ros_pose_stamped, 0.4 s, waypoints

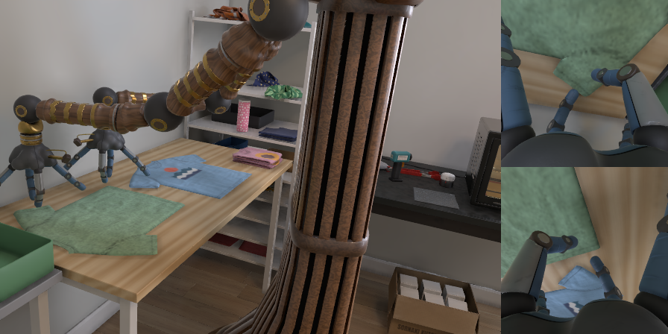R 665 -250 843, -1 0 -100, 17 -99 0, 40, tips 0 -30 179, 146 0 157, 0 30 179, -146 0 157. L 785 10 843, -1 0 -100, -68 74 1, 40, tips 0 30 179, 143 0 161, 0 -30 179, -146 0 157. Base. Camera 54 1207 1427, 6 -95 -32, -99 -9 9
right_pose: {position: {x: 0.6648, y: -0.2504, z: 0.8431}, orientation: {x: 0.996, y: 0.086, z: -0.004, w: 0.000}}
right_gripper: {position: 0.0397}
right_thumb: {thumb_x: 0.0000, thumb_y: -0.0297, thumb_z: 0.1789}
right_index: {index_x: 0.1464, index_y: 0.0000, index_z: 0.1571}
right_middle: {middle_x: 0.0000, middle_y: 0.0296, middle_z: 0.1790}
right_ring: {ring_x: -0.1459, ring_y: 0.0000, ring_z: 0.1571}
left_pose: {position: {x: 0.7849, y: 0.0103, z: 0.8428}, orientation: {x: 0.363, y: -0.932, z: -0.003, w: 0.002}}
left_gripper: {position: 0.0402}
left_thumb: {thumb_x: 0.0000, thumb_y: 0.0300, thumb_z: 0.1789}
left_index: {index_x: 0.1427, index_y: 0.0000, index_z: 0.1606}
left_middle: {middle_x: 0.0000, middle_y: -0.0297, middle_z: 0.1789}
left_ring: {ring_x: -0.1462, ring_y: 0.0000, ring_z: 0.1572}
base: {forward: 0.0000, left: 0.0000, turn_left: 0.000}

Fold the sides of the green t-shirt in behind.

right_pose: {position: {x: 0.6772, y: -0.2456, z: 0.7987}, orientation: {x: 1.000, y: -0.011, z: -0.001, w: 0.000}}
right_gripper: {position: 0.0395}
right_thumb: {thumb_x: 0.0000, thumb_y: -0.0291, thumb_z: 0.1780}
right_index: {index_x: 0.1471, index_y: 0.0000, index_z: 0.1571}
right_middle: {middle_x: 0.0000, middle_y: 0.0297, middle_z: 0.1793}
right_ring: {ring_x: -0.1456, ring_y: 0.0000, ring_z: 0.1576}
left_pose: {position: {x: 0.7993, y: 0.0151, z: 0.7989}, orientation: {x: 0.363, y: -0.932, z: -0.001, w: 0.001}}
left_gripper: {position: 0.0404}
left_index: {index_x: 0.1470, index_y: 0.0000, index_z: 0.1564}
left_middle: {middle_x: 0.0000, middle_y: -0.0301, middle_z: 0.1792}
left_ring: {ring_x: -0.1468, ring_y: 0.0000, ring_z: 0.1566}
